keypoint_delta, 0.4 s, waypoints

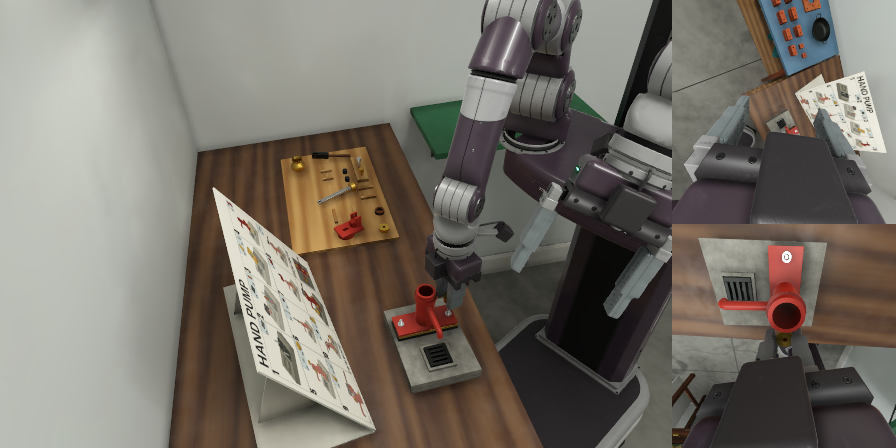R 147 716 606, 0 100 0, -41 0 91, 23. L 210 413 362, -43 86 -28, -86 -30 41, 94. Base. Camera 815, -5 66 75, 100 8 0

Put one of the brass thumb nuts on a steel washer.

R499515500491499520510500477 L499500501 B500500500
